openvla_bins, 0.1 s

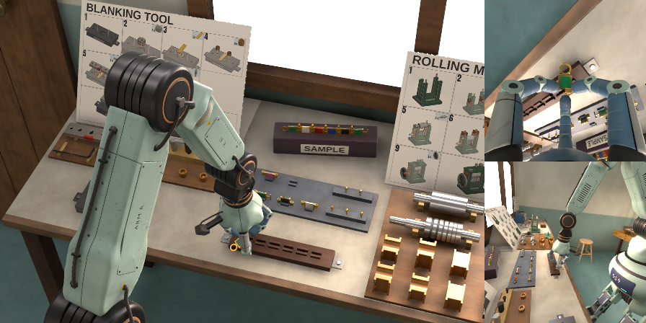R 10 161 1684, 12 62 78, -5 -78 63, 20, tips 0 -19 133, 16 10 133, -13 8 131. Camera 2171, -5 -68 -73

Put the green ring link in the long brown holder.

128 129 128 127 136 140 29 128 128 128 128 128 128 128 128 128
